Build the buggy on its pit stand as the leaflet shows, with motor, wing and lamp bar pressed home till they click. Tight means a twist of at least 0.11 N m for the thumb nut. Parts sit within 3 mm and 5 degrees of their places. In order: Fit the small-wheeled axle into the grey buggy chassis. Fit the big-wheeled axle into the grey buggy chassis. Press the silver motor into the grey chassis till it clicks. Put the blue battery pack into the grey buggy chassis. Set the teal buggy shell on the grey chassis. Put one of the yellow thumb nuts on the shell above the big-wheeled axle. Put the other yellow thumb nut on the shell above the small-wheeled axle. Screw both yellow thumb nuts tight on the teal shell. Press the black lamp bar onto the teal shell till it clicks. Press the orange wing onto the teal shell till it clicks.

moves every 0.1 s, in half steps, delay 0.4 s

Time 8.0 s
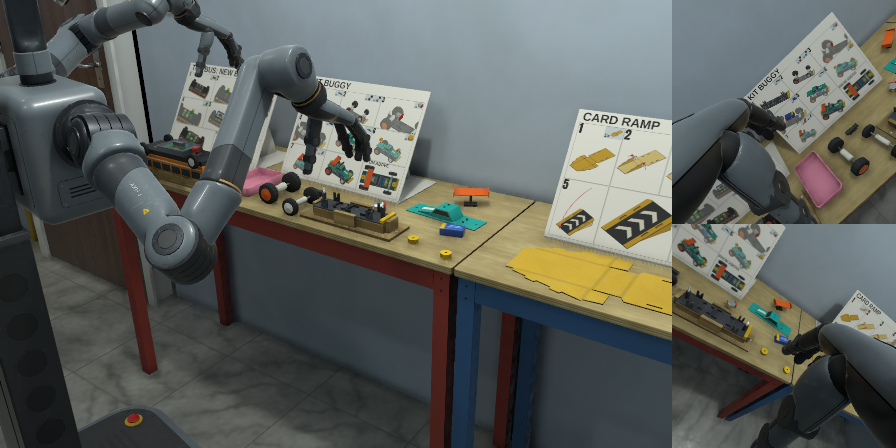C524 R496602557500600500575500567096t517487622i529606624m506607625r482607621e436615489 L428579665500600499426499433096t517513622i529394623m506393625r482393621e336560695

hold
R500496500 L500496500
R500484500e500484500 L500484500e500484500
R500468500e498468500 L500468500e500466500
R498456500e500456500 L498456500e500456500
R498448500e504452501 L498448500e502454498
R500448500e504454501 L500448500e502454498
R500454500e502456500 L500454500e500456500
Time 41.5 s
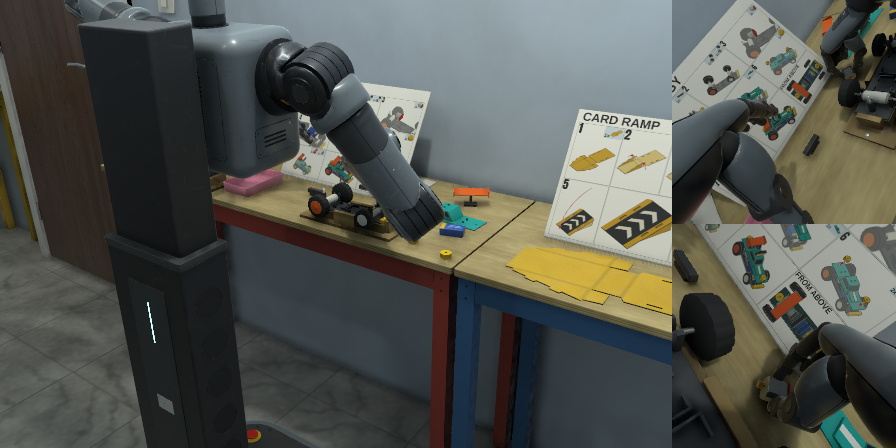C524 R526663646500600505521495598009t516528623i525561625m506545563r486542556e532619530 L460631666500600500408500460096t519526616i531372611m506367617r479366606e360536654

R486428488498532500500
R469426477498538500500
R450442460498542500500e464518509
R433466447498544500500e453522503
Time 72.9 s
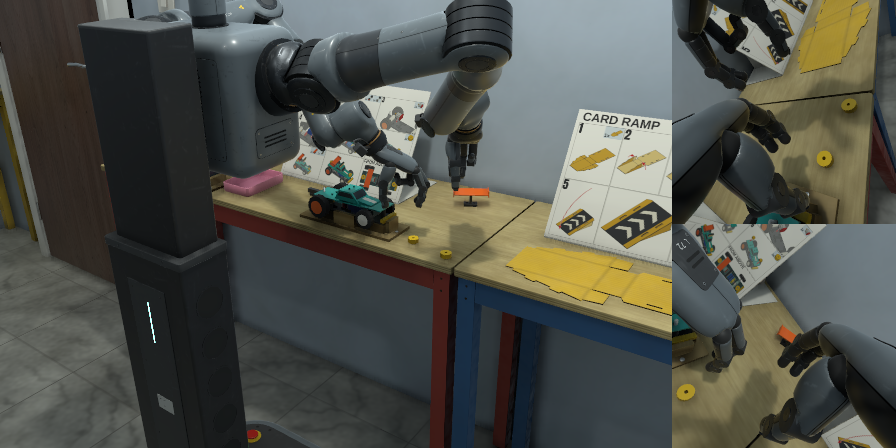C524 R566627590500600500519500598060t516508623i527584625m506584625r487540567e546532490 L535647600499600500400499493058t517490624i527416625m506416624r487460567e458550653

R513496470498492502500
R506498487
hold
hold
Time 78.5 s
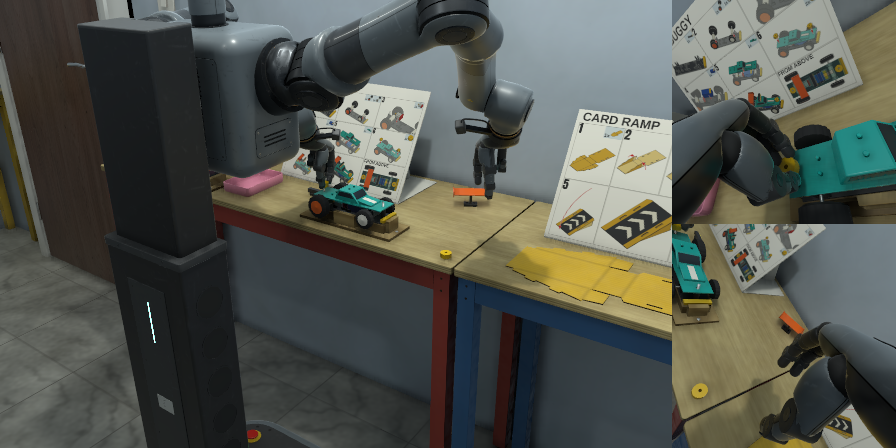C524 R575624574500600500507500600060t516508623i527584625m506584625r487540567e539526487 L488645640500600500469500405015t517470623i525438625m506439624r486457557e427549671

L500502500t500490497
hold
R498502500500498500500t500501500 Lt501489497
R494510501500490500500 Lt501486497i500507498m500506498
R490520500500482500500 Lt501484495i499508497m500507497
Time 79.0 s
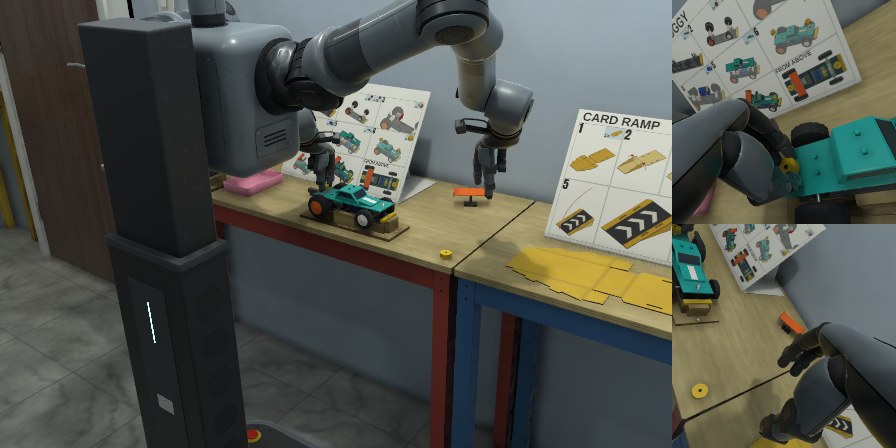C524 R575624574500600500507500600060t516508623i527584625m506584625r487540567e539526487 L488647640500600500469500405015t517471623i525438625m506439624r486457557e428550671

R482532501500472500500
R475544502500460500500 Lt501486496
R469558503500448500500 Lt501486496
R463566504502438500500 Lt501484496m500508497
R461570502502436500500 Lt501484495
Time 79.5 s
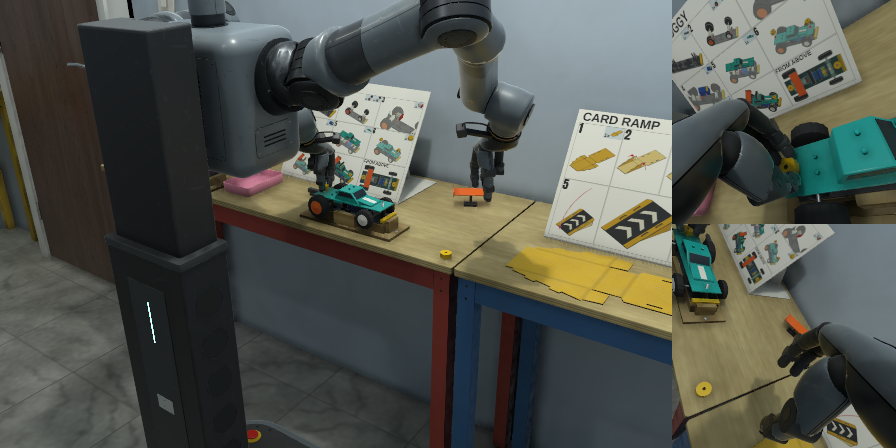C524 R574627574500600500497500600059t516509623i527584625m506584625r487540567e542529488 L488647640500600500469500405015t517470623i525438625m506439624r486457557e428550671

R461570502500438500500
R465560503500444500500
R473548502500454500500
R482536501500468500500
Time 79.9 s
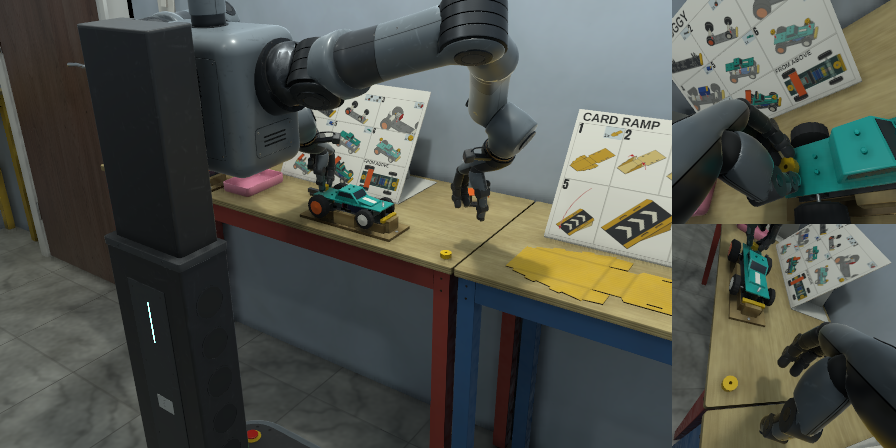C524 R566641575500600501456500590059t516509623i527584625m506584625r487540567e551538494 L488647640500600500469500405015t517470623i525438624m506439624r486457557e427550671

R488524500500480500500
R492512501500488500500
hold
hold
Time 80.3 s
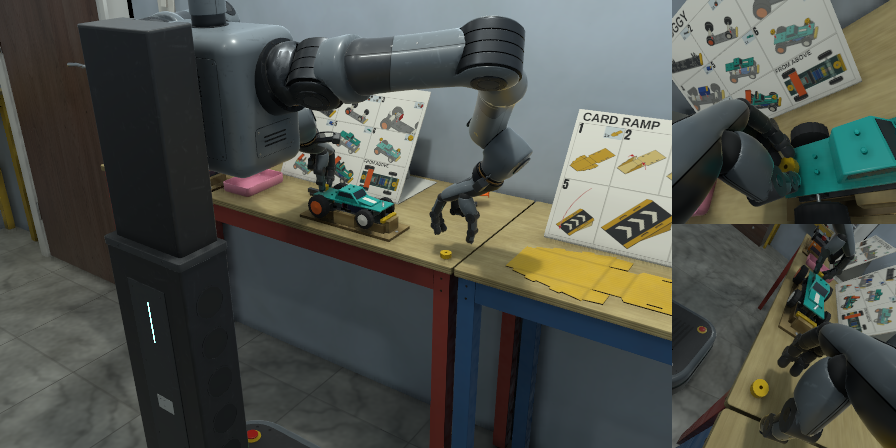C524 R559653576500600500425500567059t516509623i527584625m506584625r487540567e557548501 L488647640500600500469500405015t517470623i525438624m506439624r486457557e427550671

hold
R498508502t500506500i499494500m500494500
R491520503t500512500i499489500m500489500
R491526503t500512500i499488500m500488500
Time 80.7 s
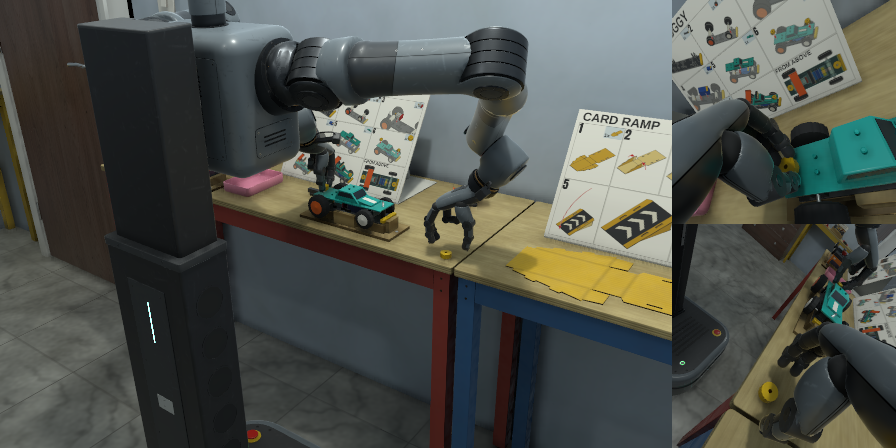C524 R558656576500600500421500561059t516509623i527584625m506584625r487540567e558549502 L488647640500600500469500405015t517470623i525438624m506439624r486457557e428550671

R493526503t500510500i499488500m500488500
R496520501t500509500i499488500m500488500
R496514501t500509500i500495500m500495500
Rt500508500i499495500m500494500
Rt501503499i500496499m500497499
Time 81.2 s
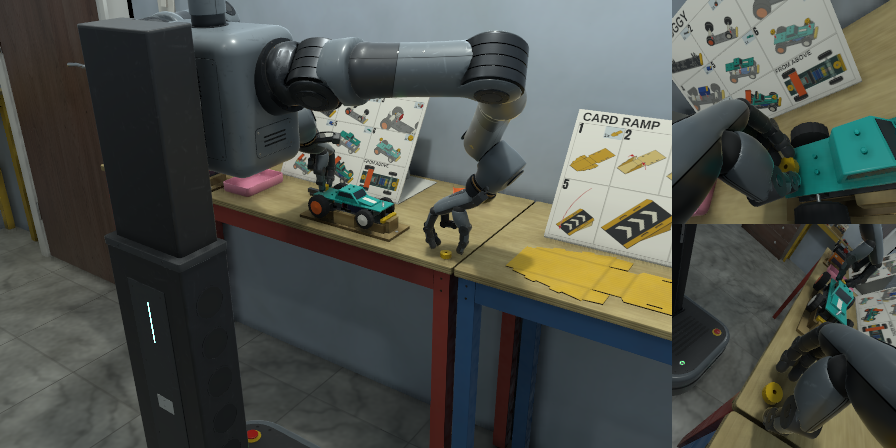C524 R557660576500600500421500561036t516520624i526572625m506573625r487540567e559552503 L488647640500600500469500405015t517470623i525438624m506439624r486457557e428550671

R502500498t501511497i499491498m500492497r500500498
Rt502519493i499489496m500489495r500500497
R500500500t502521493i499489497r500500497
Rt503522493i499489497m500489496r500500497
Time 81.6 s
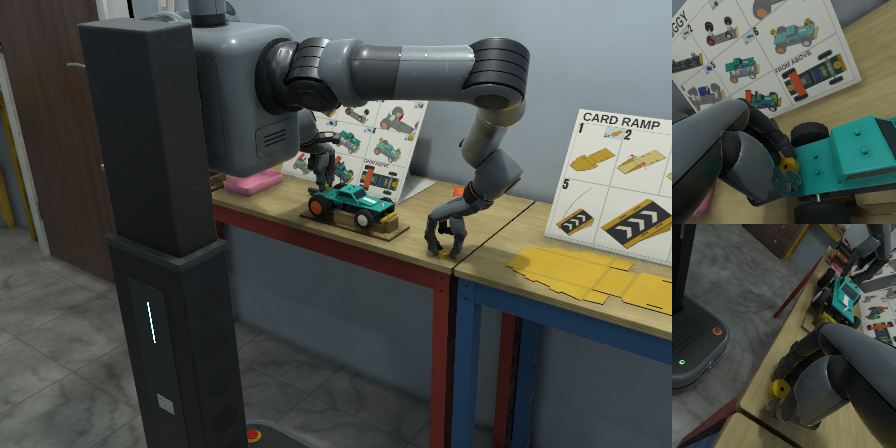C524 R556663576500600500421500561018t516529624i525564625m506564625r487540567e559553504 L488647640500600500469500405015t517470623i525438624m506439624r486457557e428550671

Rt503521493r500500497
Rr500500497
Rt503519494m500490496r500500497
Rt502517495i499491497r500500497
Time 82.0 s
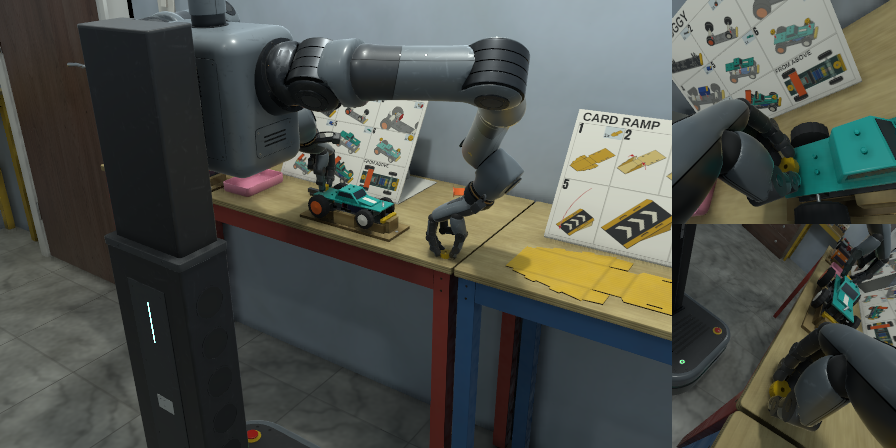C524 R556663576500600500421500561015t516530623i525562624m506562624r487540563e559553504 L488647640500600500469500405015t517470623i525438624m506439624r486457557e428550671

R500498500t502514496i499492497m500492497r500501498
R500486500t502513496m500493497r500501498
R500474500t502512497i499493498r500501499
R495472505500486500500i500494498r500501499
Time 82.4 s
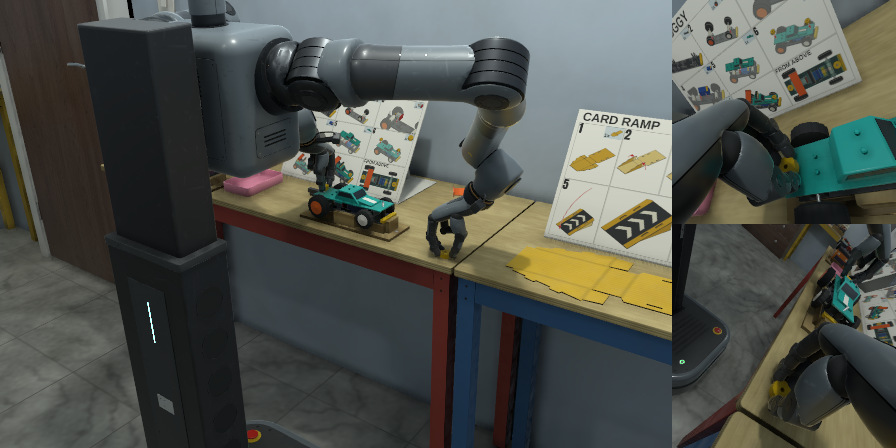C524 R556663576500600500421500561015t516530623i525561625m506562625r487540560e559553504 L488647640500600500469500405015t517470623i525438624m506439624r486457557e428550671

R490472511500470500500t502515496i499493498r500501499
R487470518500458500500e510502524
R480466523500448500500e513500532
R476462527500440500500e515506537
